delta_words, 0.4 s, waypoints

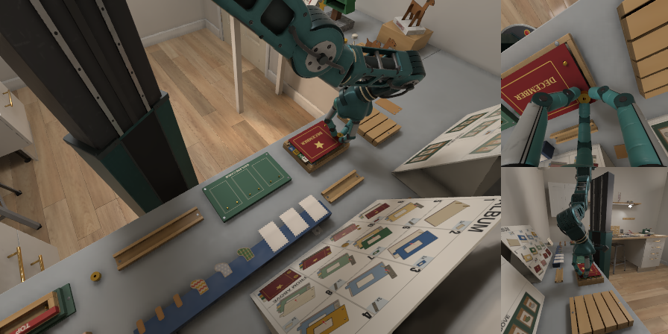R 269 550 503, 0 100 0, 93 0 -38, 16, tips 0 -16 153, 14 8 153, -15 8 153. Base. Camera 607, -1 82 57, 100 1 0

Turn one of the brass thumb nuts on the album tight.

R near 1 cw 6 close 16t500507497i489494494m511494494 B499500500
